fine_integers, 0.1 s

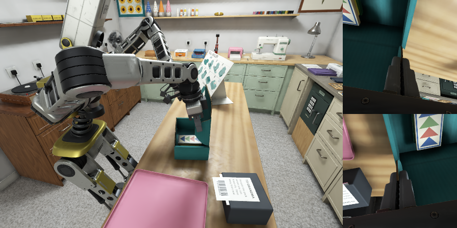R 513 -145 154, 25 2 -97, -7 100 0, 2. L 500 56 137, 56 -3 -83, 6 100 0, 2. Base. Camera 465 -660 514, -9 86 -51, 100 9 -2
51310,-14480,15442,-1015,28853,111,214,49952,5552,13721,816,25491,-197,208,0,0,0

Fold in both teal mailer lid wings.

50004,-14081,14546,833,27198,-55,0,48902,4920,12581,-787,23907,247,0,0,-3,-3
